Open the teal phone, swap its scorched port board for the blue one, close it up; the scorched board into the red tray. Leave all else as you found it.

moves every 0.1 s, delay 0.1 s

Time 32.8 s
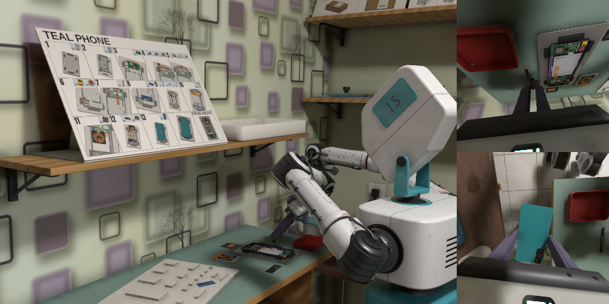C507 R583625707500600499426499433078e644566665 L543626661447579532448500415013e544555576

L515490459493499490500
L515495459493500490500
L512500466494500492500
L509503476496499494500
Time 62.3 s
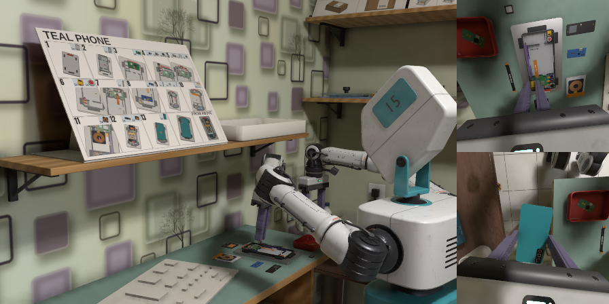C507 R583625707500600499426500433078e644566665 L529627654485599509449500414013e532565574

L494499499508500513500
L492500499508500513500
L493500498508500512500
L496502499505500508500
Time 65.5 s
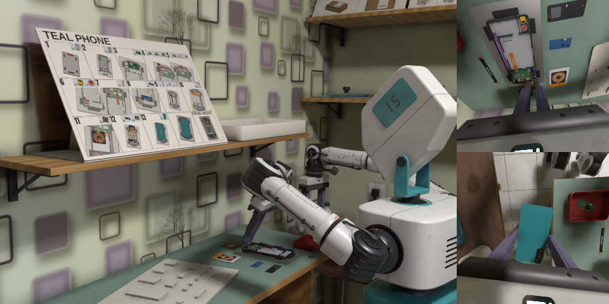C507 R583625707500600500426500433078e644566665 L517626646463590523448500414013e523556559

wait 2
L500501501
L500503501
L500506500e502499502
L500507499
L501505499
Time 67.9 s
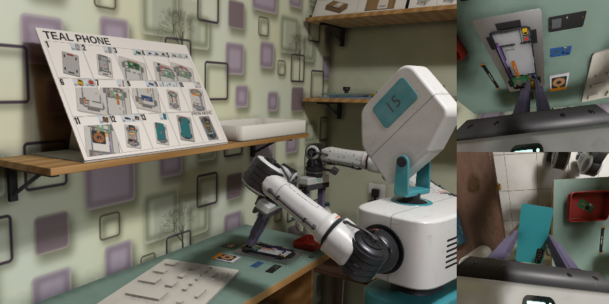C507 R583625707500600500426500433078e644566665 L521627644462590522448500414013e523555558

L501496499
L505495497
L508497494
L506501495
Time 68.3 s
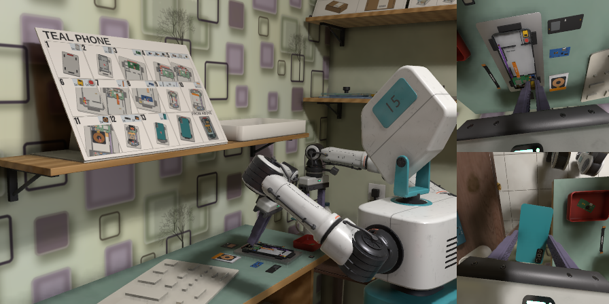C507 R583625707500600499426500433078e644566665 L522626643463590522448500414013e523554558

L502503498
L501505500
L501506500
L501505500
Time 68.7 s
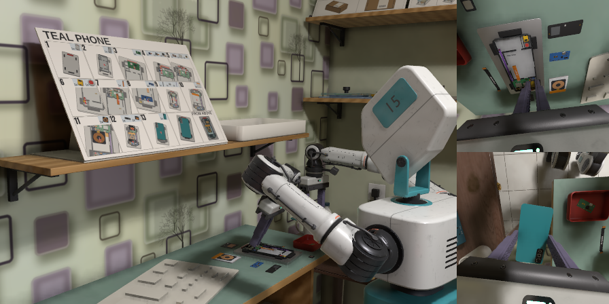C507 R583625707500600500426500433078e644566665 L523628642463590522449500414013e523554557

hold
L500500500
L500496500
L500495500
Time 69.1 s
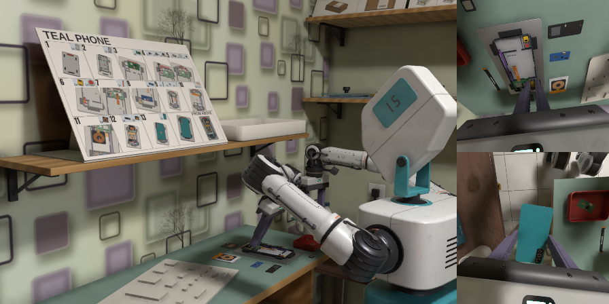C507 R583625707500600500426500433078e644566665 L523627642463590522448500414013e523554558

L500496500
hold
hold
L511501504
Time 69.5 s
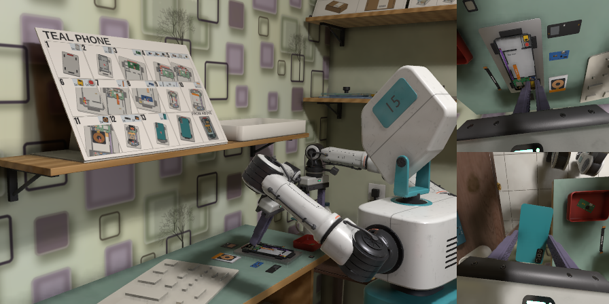C507 R583625707500600499426500433078e644566665 L523626642463590522448500414013e523554557

L522502508
L525502510
L522501509
L513503505501500500500
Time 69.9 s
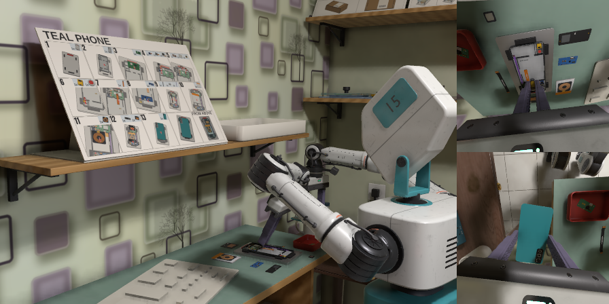C507 R583625707500600500426500433078e644566665 L532627645463590522449499414013e527554562

L504504501
L500506500
L500506500
L501505500
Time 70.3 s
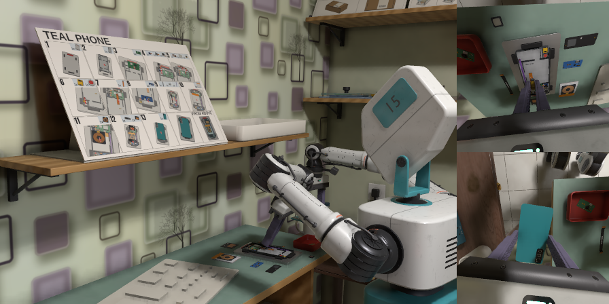C507 R583625707500600500426500433078e644566665 L534629646462590523449500414013e528554564

L500503499
L500498499e502496500
L500494499
L500493500
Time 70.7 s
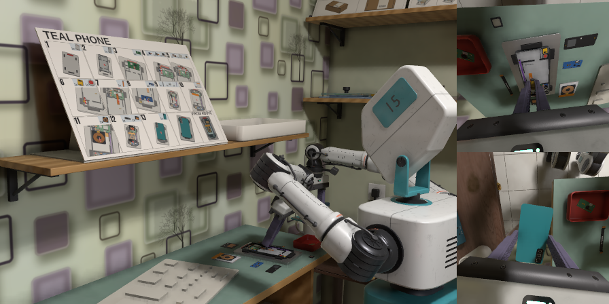C507 R583625707500600499426500433078e644566665 L534628646462590523449500414013e529554564

hold
hold
hold
L496495490
L492491479
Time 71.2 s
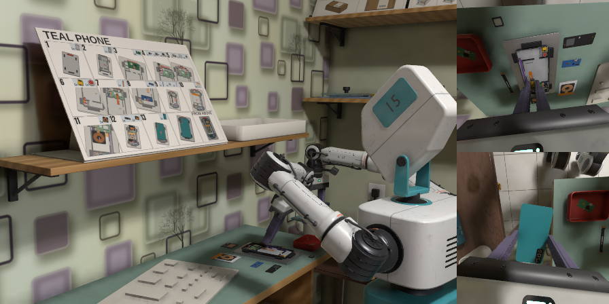C507 R583625707500600499426500433078e644566665 L534627646463590523449500414013e529553563

L488491469
L486494463
L485498460
L485502461
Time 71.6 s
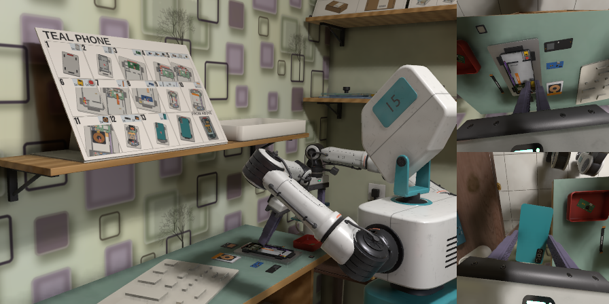C507 R583625707500600499426499433078e644566665 L529623634462590523448501414013e522550551

L488505468
L492507477e493499481
L496507488e498499492
L499506496
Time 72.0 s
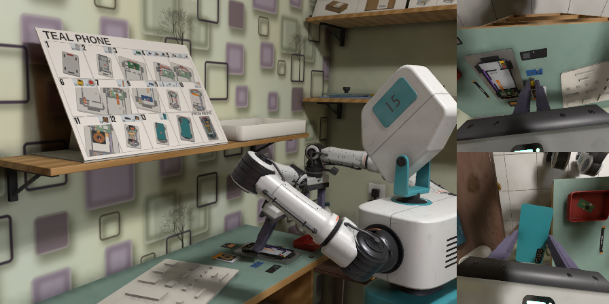C507 R583625707500600499426500433078e644566665 L525625620463590523448501414013e516549539

L500504500499500500500
hold
hold
hold
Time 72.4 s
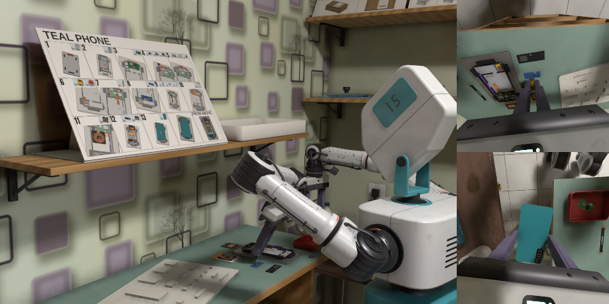C507 R583625707500600500426500433078e644566665 L524627619462590522449500414013e516550539

hold
L499506500500501499500
L499512500500502499500
L499513500
L500510500
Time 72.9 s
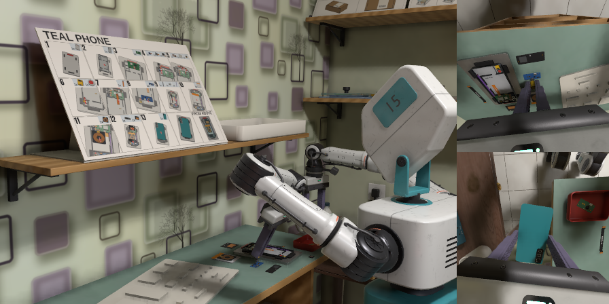C507 R583625707500600500426500433078e644566665 L524629619464590523447500415013e515551539

hold
hold
hold
L500498499
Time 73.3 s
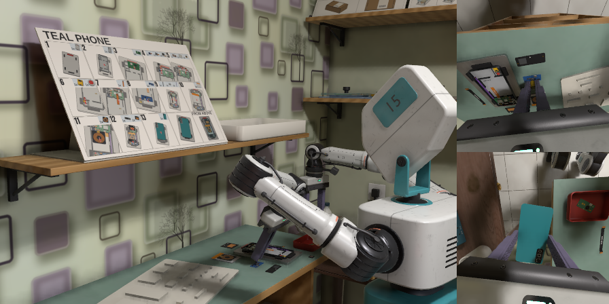C507 R583625707500600500426500433078e644566665 L524631619463590523447500415013e515552539

L502492500
L509487506500500501500
L519486512499500503500
L528486518499499505500
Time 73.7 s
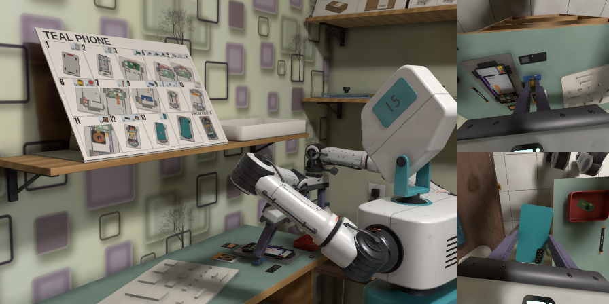C507 R583625707500600500426500433078e644566665 L526627620463590523447499415013e516551540

L534488522499499505500e531486535
L537492523499499505500
L536496522500499505500
L529501518500500504500
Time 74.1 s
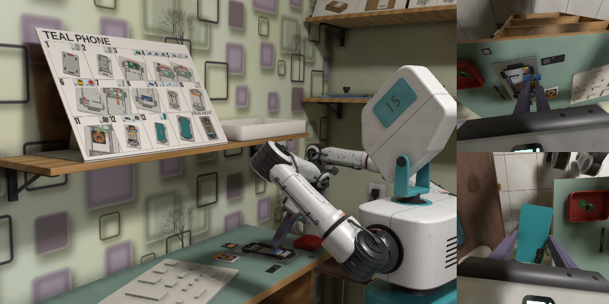C507 R583625707500600500426500433078e644566665 L541623630455587520449493414013e528545555

L521504514500500503500
L511505507
L503506502
hold
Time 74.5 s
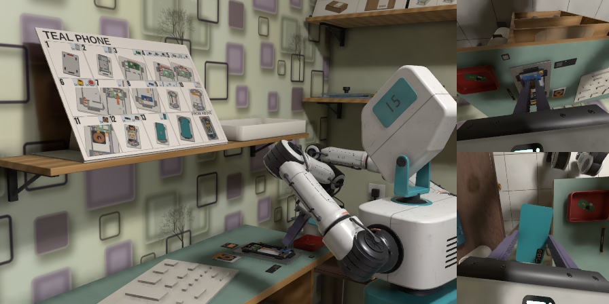C507 R583625707500600500426500433078e644566665 L549624635452585520450491414013e537546564

hold
L500500500
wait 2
L500502500501501501500
L500503501501502501500
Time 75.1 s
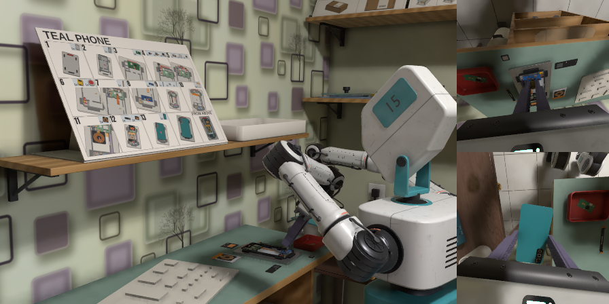C507 R583625707500600500426500433078e644566665 L549625635452586520449492414013e537546564

L500503500501501500500
L501503499500500498500
L500504500497500495500
L500505501495500493500
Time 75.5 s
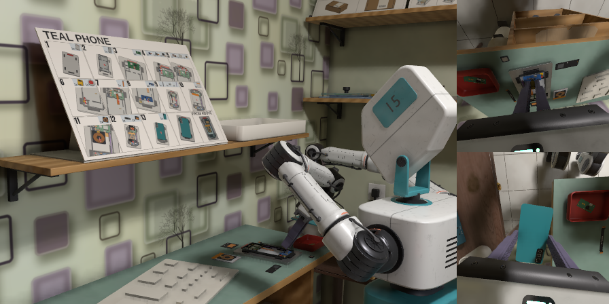C507 R583625707500600499426500433078e644566665 L549626635452585522448493415013e536546564

L499504501497500495500
hold
L500502500500500499500
hold
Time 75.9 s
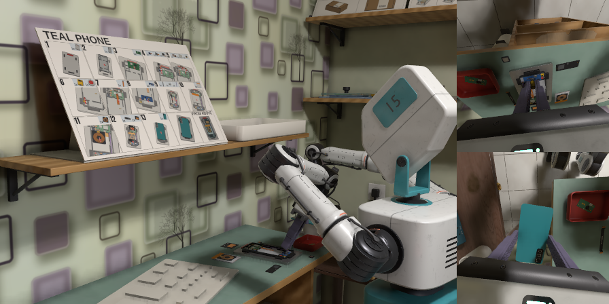C507 R583625707500600500426500433078e644566665 L549627635458589518448493415013e534548564

hold
L500502501
L501502503501500499500
L502502505502500499500
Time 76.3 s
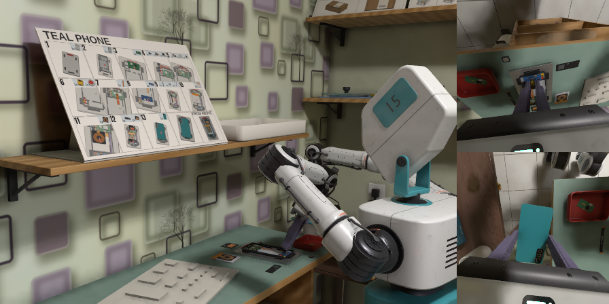C507 R583625707500600500426500433078e644566665 L549627635459589518448493415013e534548564

L502502505503500499500
L501502504504500498500
L499503501505500496500
L499503500504500497500
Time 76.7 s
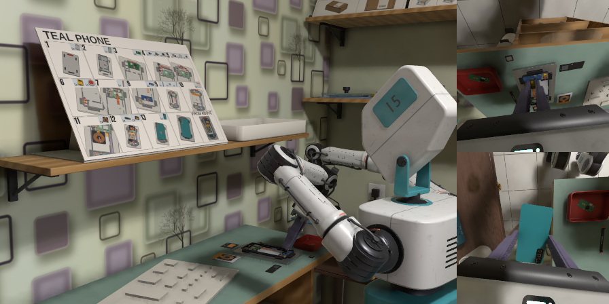C507 R583625707500600500426500433078e644566665 L549628637461590522448498415013e533549564

L499504500502500499500
L500505500
hold
hold
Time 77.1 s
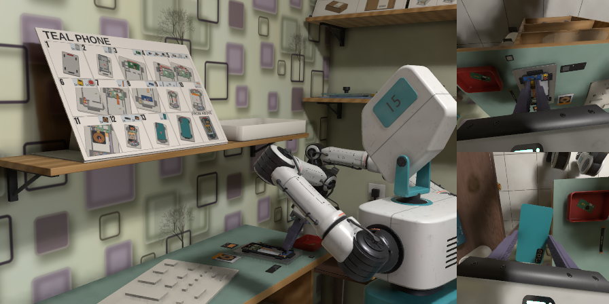C507 R583625707500600500426500433078e644566665 L549628637462589525448502415013e531549562

L500503501498500501500
L500501502497500502500
L500501502499500500500
L500502501502500498500
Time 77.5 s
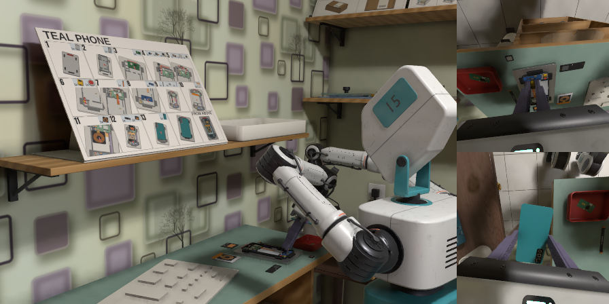C507 R583625707500600500426500433078e644566665 L549628637461589522448498415013e532549563

L500503500503501498500
L500504500
L500505500
hold
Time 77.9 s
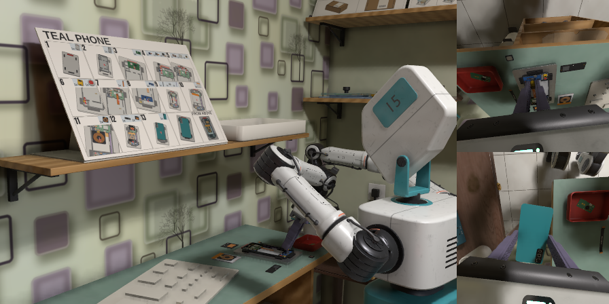C507 R583625707500600500426500433078e644566665 L549628637462589525447502415013e531549562

hold
L499505500506500495500e490499488
L498504499512500491500
L498505498515500490500
L498505498514500491500
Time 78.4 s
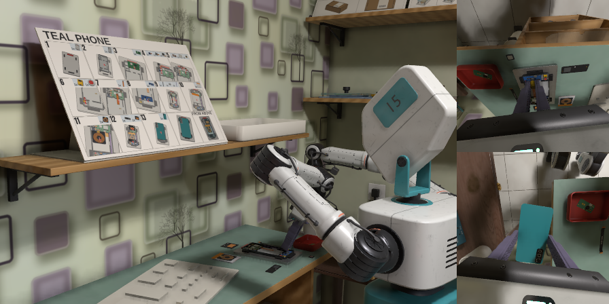C507 R583625707500600500426499433078e644566665 L549628636468589533448513416013e527548556

L499504499508500494500
hold
hold
L500505500
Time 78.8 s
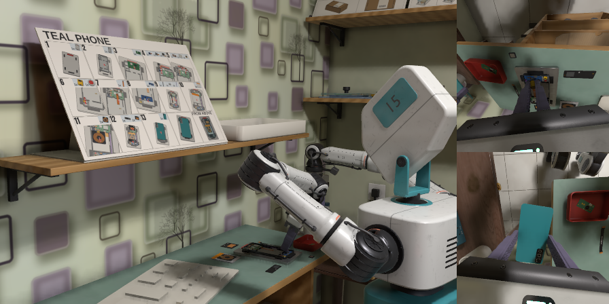C507 R583625707500600500426500433078e644566665 L549628636475586545449528419013e520550549

L500506500
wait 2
L500500498
L500494499
L496490505496499502500
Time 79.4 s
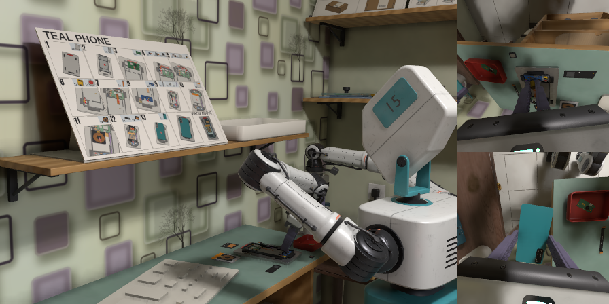C507 R583625707500600500426500433078e644566665 L549628636475586545449528419013e520550548

L491491513492499504500
L487496520488499507500
L485499523486499508500
L487502520488500507500
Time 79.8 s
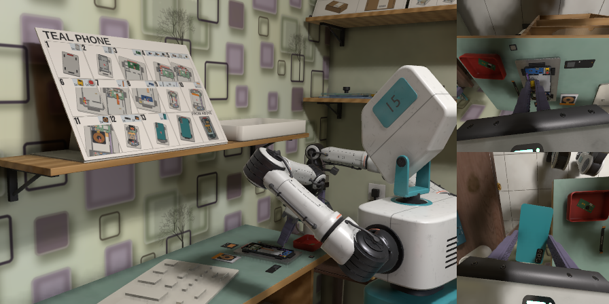C507 R583625707500600500426500433078e644566665 L545625640470589535449516415013e525549555

L491505514492500505500
L495507508496500503500
L499508503
L500506501
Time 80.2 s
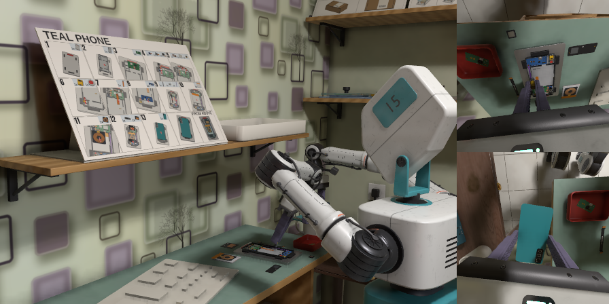C507 R583625707500600500426500433078e644566665 L541626647463591522449500414013e532552566

hold
hold
L500496500
L501491500
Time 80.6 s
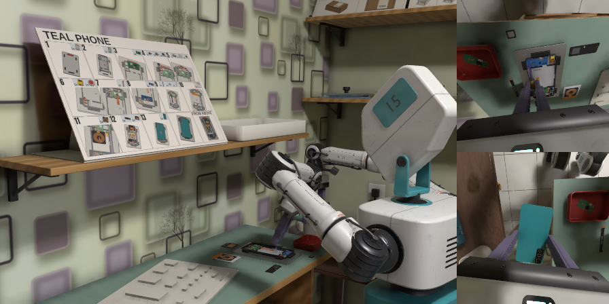C507 R583625707500600500426500433078e644566665 L541627647463590522449500414013e532553567

L510488497
L521490493
L533494489e515488502
L540497487
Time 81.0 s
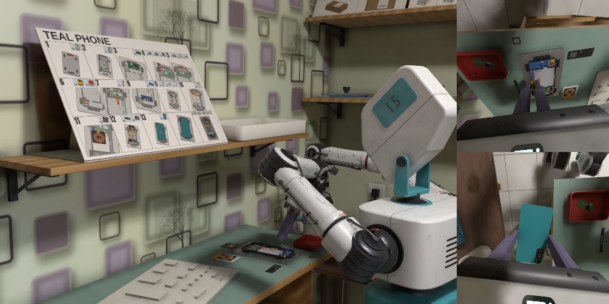C507 R583625707500600499426500433078e644566665 L547623645463590522449500414013e534551566

L542501486
L540505487
L533508489
L524509492
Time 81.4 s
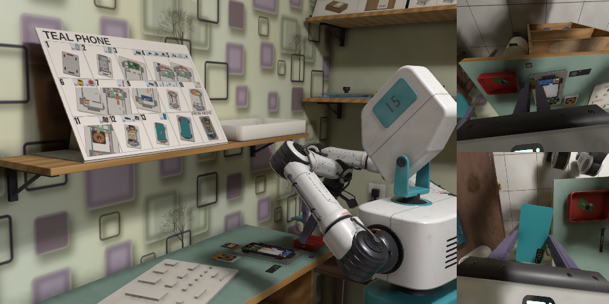C507 R583625707500600499426500433078e644566665 L565624640463590522449500414013e542546569

L513509496
L504507499
L500504500
hold
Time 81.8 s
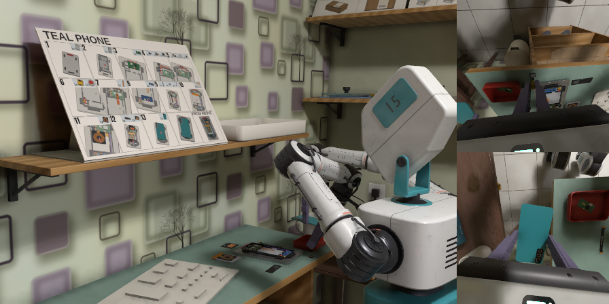C507 R583625707500600500426500433078e644566665 L570627638463590522449500414013e545547571

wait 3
L501504500500499500500
L503508499500499501500
L503509499
L501508500
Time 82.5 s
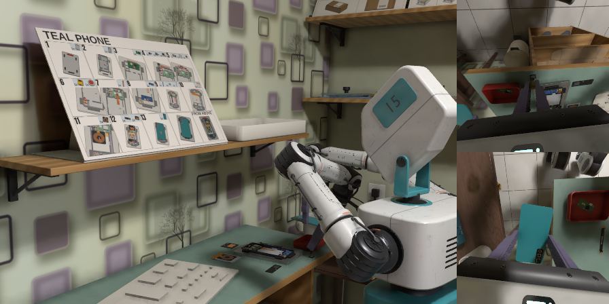C507 R583625707500600500426500433078e644566665 L570629638463590522449500414013e545547572

L500505500
hold
hold
L500496500
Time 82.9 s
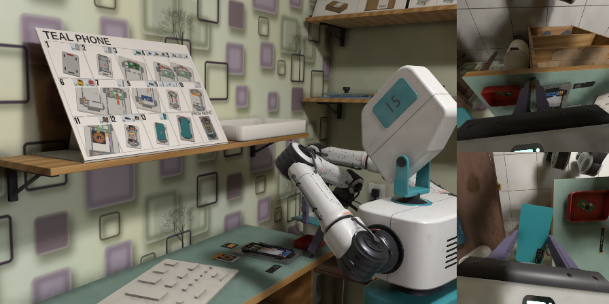C507 R583625707500600500426500433078e644566665 L571631638462590522450500414013e545548572

L496490500
L480482501
L463479502e480493481
L457486503
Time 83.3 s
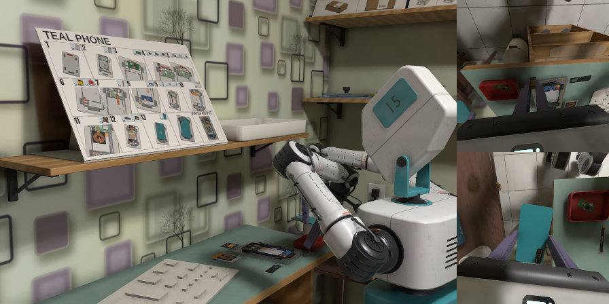C507 R583625707500600499426499433078e644566665 L565626638462590522449500414013e543547570

L461496502
L477503501500501501500
L492505500
hold
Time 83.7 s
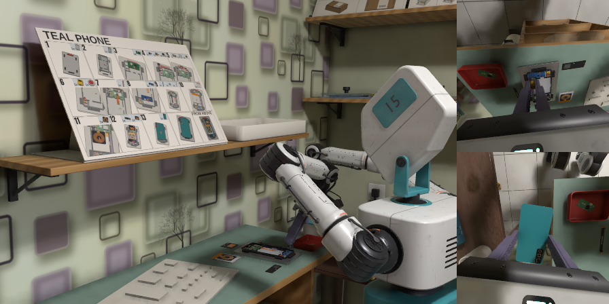C507 R583625707500600500426500433078e644566665 L552624639463590522449500414013e535547564

L501501501
hold
hold
hold
L500504499500499500500
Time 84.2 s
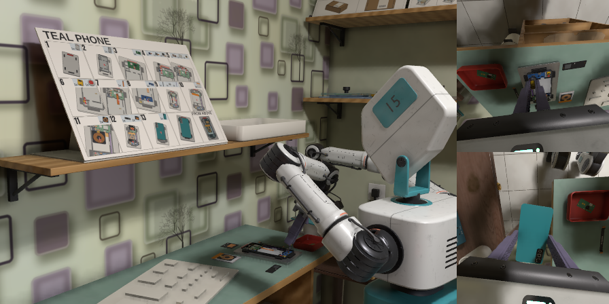C507 R583625707500600500426500433078e644566665 L552625639462590522449499414013e535547564

L501508499
L501510500
L501508500501500499500
L500505498507500496500
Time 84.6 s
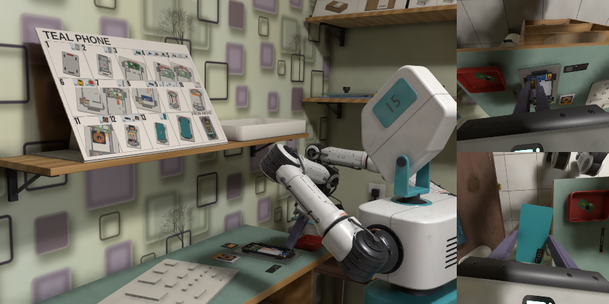C507 R583625707500600500426500433078e644566665 L552627639462590522449500414013e535548565

L499505497513500491500
L498505497515500489500
L498505497514500489500
L499505498508500493500
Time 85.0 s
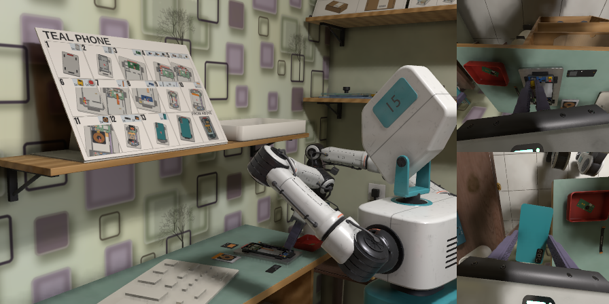C507 R583625707500600500426499433078e644566665 L551627638472587540450523416013e527548556

hold
hold
L501499500
L500493502
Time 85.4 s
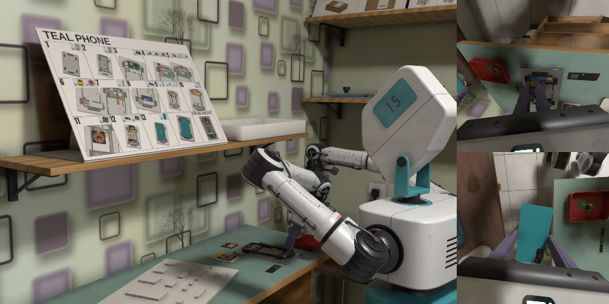C507 R583625707500600500426500433078e644566665 L551627637475586544452528417013e522549551

L496490512497500501500e508496507
L491490522495500503500
L488494533492500505500
L485497541491500506500
